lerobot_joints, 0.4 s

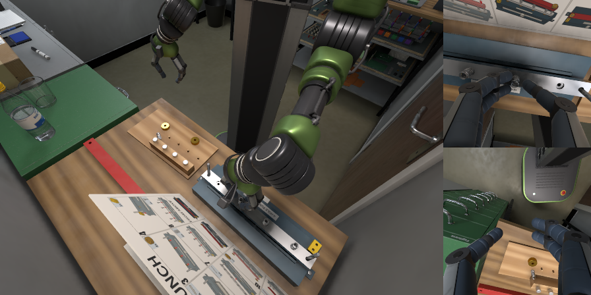R joints 2 -49 126 -41 -77 -85, 151 -293 104, 0 0 -100, -6 100 0, 44, tips 0 -31 145, 12 30 147, -12 30 147. L joints -10 13 76 36 -95 82, 516 82 86, 2 5 -100, -34 -94 -6, 16, tips 0 17 146, 12 -16 147, -12 -16 147. Torso joints 812. Base. Camera 733 97 604, -55 -17 -82, -33 95 2
{"right_j1.pos": 1.6, "right_j2.pos": -49.1, "right_j3.pos": 126.4, "right_j4.pos": -41.0, "right_j5.pos": -77.3, "right_j6.pos": -85.4, "right_grip.pos": 35, "right_thumb_x.pos": 0.0, "right_thumb_y.pos": -30.9, "right_thumb_z.pos": 145.1, "right_index_x.pos": 11.5, "right_index_y.pos": 30.4, "right_index_z.pos": 146.5, "right_middle_x.pos": -11.5, "right_middle_y.pos": 30.1, "right_middle_z.pos": 146.8, "left_j1.pos": -10.4, "left_j2.pos": 12.9, "left_j3.pos": 76.2, "left_j4.pos": 36.4, "left_j5.pos": -94.8, "left_j6.pos": 81.9, "left_grip.pos": 12, "left_thumb_x.pos": 0.0, "left_thumb_y.pos": 16.8, "left_thumb_z.pos": 145.6, "left_index_x.pos": 11.5, "left_index_y.pos": -15.7, "left_index_z.pos": 146.9, "left_middle_x.pos": -11.5, "left_middle_y.pos": -16.0, "left_middle_z.pos": 146.7, "t1.pos": 811.5, "forward.pos": 0.0, "left.pos": 0.0, "turn_left.pos": 0.0}

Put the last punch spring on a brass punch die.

{"right_j1.pos": 1.8, "right_j2.pos": -49.1, "right_j3.pos": 126.4, "right_j4.pos": -41.0, "right_j5.pos": -77.2, "right_j6.pos": -85.6, "right_grip.pos": 35, "right_thumb_x.pos": 0.0, "right_thumb_y.pos": -30.4, "right_thumb_z.pos": 145.1, "right_index_x.pos": 11.5, "right_index_y.pos": 30.1, "right_index_z.pos": 146.5, "right_middle_x.pos": -11.5, "right_middle_y.pos": 30.7, "right_middle_z.pos": 146.8, "left_j1.pos": -16.1, "left_j2.pos": 12.0, "left_j3.pos": 85.6, "left_j4.pos": 36.9, "left_j5.pos": -94.3, "left_j6.pos": 96.8, "left_grip.pos": 14, "left_thumb_x.pos": 0.0, "left_thumb_y.pos": 17.3, "left_thumb_z.pos": 145.5, "left_index_x.pos": 11.5, "left_index_y.pos": -16.2, "left_index_z.pos": 146.8, "left_middle_x.pos": -11.5, "left_middle_y.pos": -16.4, "left_middle_z.pos": 146.7, "t1.pos": 811.6, "forward.pos": 0.0, "left.pos": 0.2, "turn_left.pos": 0.0}
